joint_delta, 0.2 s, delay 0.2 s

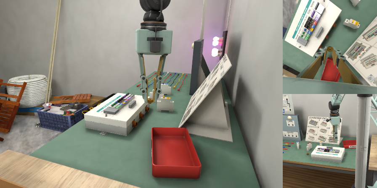R joints -37 52 83 0 47 101, 748 536 980, -2 -2 -100, 90 44 -2, 23. Torso joints 223. Base. Camera 937 -92 1202, -32 89 -31, 94 34 0

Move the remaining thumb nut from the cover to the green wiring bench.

R501551480499454500477 B500500500
